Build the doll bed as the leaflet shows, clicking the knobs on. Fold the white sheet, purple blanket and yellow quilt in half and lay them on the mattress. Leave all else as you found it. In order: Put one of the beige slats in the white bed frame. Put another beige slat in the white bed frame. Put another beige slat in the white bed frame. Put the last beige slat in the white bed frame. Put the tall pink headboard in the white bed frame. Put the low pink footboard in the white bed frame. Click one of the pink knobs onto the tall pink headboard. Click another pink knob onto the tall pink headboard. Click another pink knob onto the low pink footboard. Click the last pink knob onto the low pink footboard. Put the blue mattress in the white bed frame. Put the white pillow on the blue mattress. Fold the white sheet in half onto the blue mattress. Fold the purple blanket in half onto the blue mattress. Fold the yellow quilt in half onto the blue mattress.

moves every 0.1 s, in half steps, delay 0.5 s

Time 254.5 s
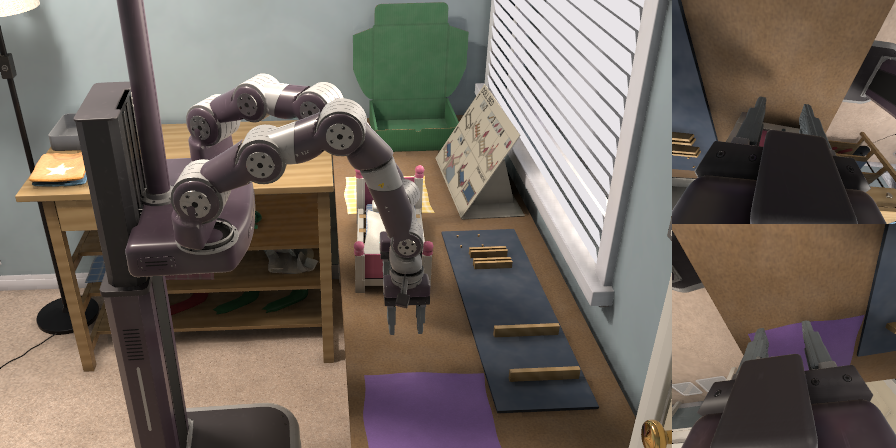C531 R526762573500600500600500500050e494643577 L528763618500600500400500501050e482658643

hold
L499498504
R499496504 L498498506
R498496506
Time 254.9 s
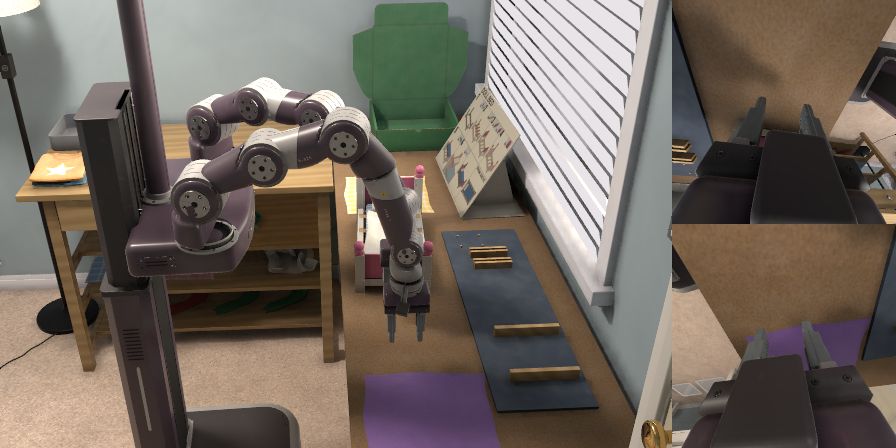C531 R526765572500600500600500500050e495646576 L528766617500600500400500501050e483661642

hold
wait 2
B500497500
B501488500
B502476501
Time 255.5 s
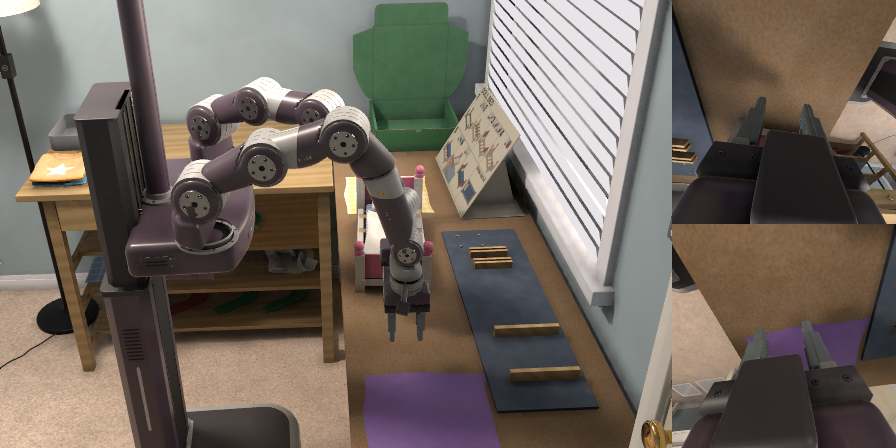C531 R526765572500600500600500500050e495645577 L528766618500600500400500501050e483661642

B502464501
R500502492 B503454501
B504446501
B504441501
